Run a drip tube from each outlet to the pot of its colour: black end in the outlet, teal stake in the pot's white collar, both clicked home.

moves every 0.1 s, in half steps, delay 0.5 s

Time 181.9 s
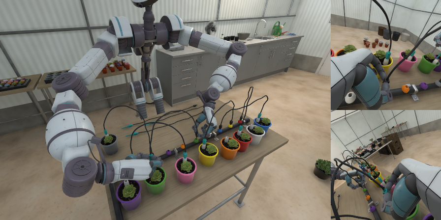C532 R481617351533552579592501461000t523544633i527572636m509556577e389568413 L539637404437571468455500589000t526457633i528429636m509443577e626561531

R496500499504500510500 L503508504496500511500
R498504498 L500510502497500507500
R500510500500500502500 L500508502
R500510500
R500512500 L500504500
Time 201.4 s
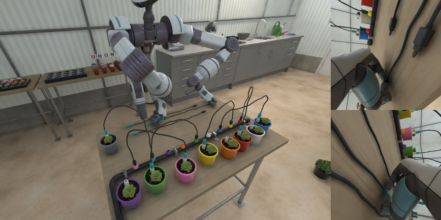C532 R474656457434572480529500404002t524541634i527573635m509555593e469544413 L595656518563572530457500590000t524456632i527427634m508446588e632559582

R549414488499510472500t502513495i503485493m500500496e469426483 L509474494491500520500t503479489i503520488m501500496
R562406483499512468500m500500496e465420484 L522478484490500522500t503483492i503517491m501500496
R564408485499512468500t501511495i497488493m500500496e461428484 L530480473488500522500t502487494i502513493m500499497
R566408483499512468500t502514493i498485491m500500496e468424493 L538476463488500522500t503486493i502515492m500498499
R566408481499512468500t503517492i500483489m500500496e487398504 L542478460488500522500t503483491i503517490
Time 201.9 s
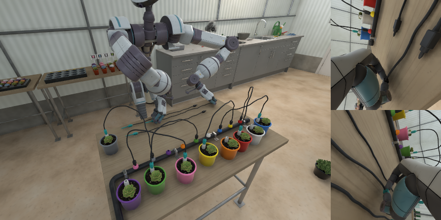C532 R475650457439577481527498404000t525543632i528572635m509554589e466541411 L595653517560574529457501590000t524456632i528427635m508446582e632557585

R566408483499512468500m500500496e489396510 L546478458488500522500t504480489i504520488m500499501
R568408484499512468500t503513494i502486492e477418506 L547478456488500522500t504478487i504522486
R571410486499512468500t503511495i503489493m500501498e468442501 L549478453488500524500t504475485i505524484
R570416484499512468500t503512494i503487492m500502499e469454499 L548482449488500524500t505474484i506525483
R574418483498512466500t503515492i503485490e476458502 L548480449488500522500
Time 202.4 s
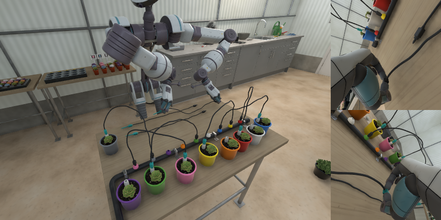C532 R492627453461591485516491402000t524543632i528571636m509554582e458522407 L601648511545587522457500590000t524456633i528427636m509445577e632545599

R579424487498512466500t503517491i503482488e487468504 L548482449488500522500
R588428491498510466500t504520490i504480487e499472508 L550482449488500522500
R592436495499510468500t504523488i505478485 L550484447488500522500
R599448498499510468500t505525486i506476483 L548486447488500522500
R601462499499512470500e540506509 L548488445488500522500
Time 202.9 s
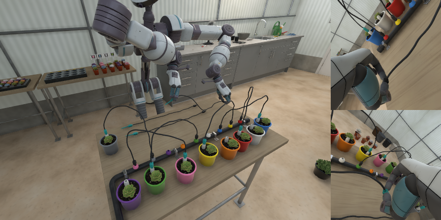C532 R510605449486598486502486401000t524543633i528571636m509556578e452502409 L611643499527595513456500590000t524455633i527427636m509444578e630538609

R608476504499510470500e555510515 L548488445488500522500
R611490510497508472500e566518517 L548488447487498520500t505476486i505524484
R612506514498508476500 L548486447487498520500
R608522516498506478500e576558520 L546490448488500522500t505474485i505525483
R609534518499506480500e577562522 L548490445488500522500t504478487i504523485
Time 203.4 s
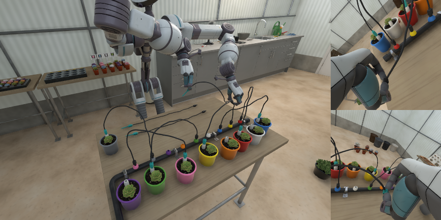C532 R534588446513598485488486402001t524543633i527571636m509556578e453497410 L622639485508600504456500590000t523455633i527427636m509444578e630535609

R606542517499504482500e578556529 L548488445488500522500t504481490i503519488m500500499
R606546513499504484500e574552532 L546488448488500522500t503485493i502516491m500499498
R604546505499504482500e564574528 L546488450489498520500t503489495i502513493
R605546495499506480500e545614517 L545490452489498520500m500500501
R602546479499506480500e529644513 L544488450488500522500t503488494
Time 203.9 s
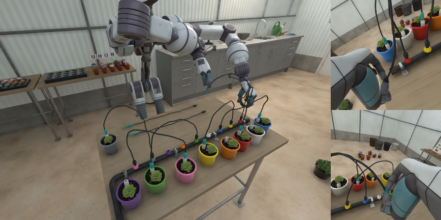C532 R563588449531593482478489403001t524543633i527571636m509556578e470504415 L633636471488599494456500590000t524455633i528427636m509444578e631536604

R596544457499506480500e512652512 L544488450488500522500
R587540439498506478500e498644512 L543488452488498522500
R572536421498506478500e481636509 L539492457490498522500
R560530409496506478500e473626511 L539490457488498522500
R552526400496506478500e472614515 L538488459488500522500
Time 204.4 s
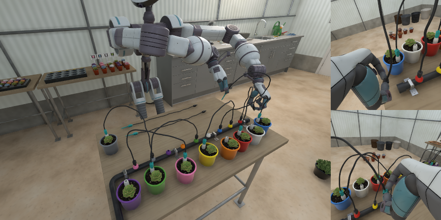C532 R590598449543588480471492405001t524543633i527571636m509556578e487522421 L644633457470594485456500590000t525456633i528428636m509443577e634537594

R546530401496506478500 L534492462488500522500t502487494i501514492
R536532415496506478500 L531492466487500520500t502488495i501512493
R528534436497506480500 L526496473487498520500t502488494
R513538467498504486500 L521496478491498518500
R504536489 L517494481494500513500
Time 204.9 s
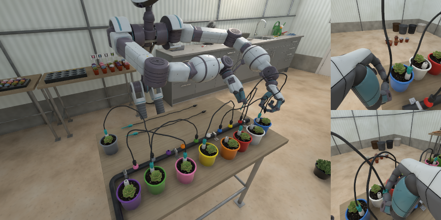C532 R610606431555580476465496406001t524543633i527571636m509556578e487556425 L654629445452584476455500589000t525456633i529428636m509444578e635543583

R498526500497500496500e491528508 L512494488497500507500
Rt504521489i505478485
R498502502500500498500t504518491i504482487m500501498
Rt503514494i503485490m500501497
Rt502510496i502488492m500500499
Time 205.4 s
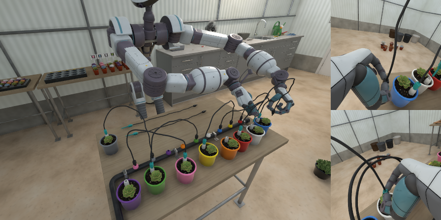C532 R618614414564572473460500408001t524543633i527571636m509556578e485569428 L660627437438572469455500589000t525456633i528428636m509444578e634552574

hold
hold
Rt503511496m500499502 L498498500
hold
L498498500
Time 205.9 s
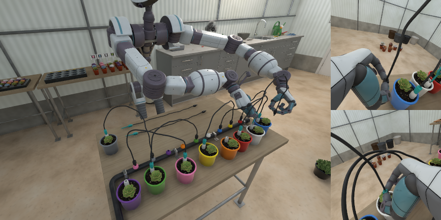C532 R617616415565571472460500408001t524543633i527571635m509557576e484573429 L661627436437571468455500589000t525456633i528428636m509444578e634553571

hold
hold
hold
hold
hold
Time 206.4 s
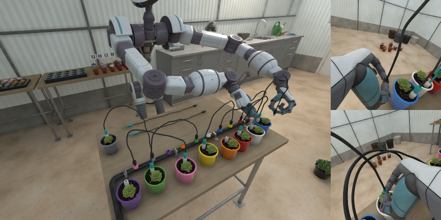C532 R617616414565571472460500408001t525542633i527571635m509556578e484573429 L661626436437571468455500589000t525456633i528428636m509444578e634553571

R500500498498500500500
R497502496496500499500
R497506496494500499500
R498510498
R500510500
R500510500 Lt503488495
R500512500
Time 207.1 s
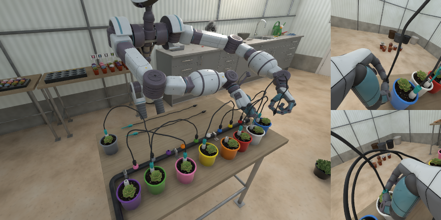C532 R617616414565570471460499408001t525542633i527571635m509556578e484573429 L661626436437571468455500589000t525456633i528428636m509444578e634553571

R500512500e497516507
R500512500e495524509
R500512500e494528511
R500512500e495522509
R500512500
